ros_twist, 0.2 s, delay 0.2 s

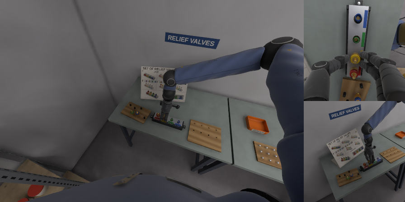R 616 -42 79, 1 0 -100, -97 23 -1, 27, tips 0 -25 176, 15 25 178, -15 24 177. Base. Camera 134 4 826, 63 8 -77, 12 -99 0

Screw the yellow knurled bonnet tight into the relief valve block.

twist: {linear: {x: -0.002, y: 0.003, z: 0.005}, angular: {x: 0.00, y: 0.00, z: 1.86}}
gripper: {position: 0.028}
thumb: {thumb_x: 0.000, thumb_y: -0.006, thumb_z: 0.001}
index: {index_x: 0.000, index_y: 0.000, index_z: 0.000}
middle: {middle_x: 0.000, middle_y: 0.002, middle_z: 0.005}
cmd_vel: {linear: {x: 0.000, y: 0.000}, angular: {z: 0.00}}
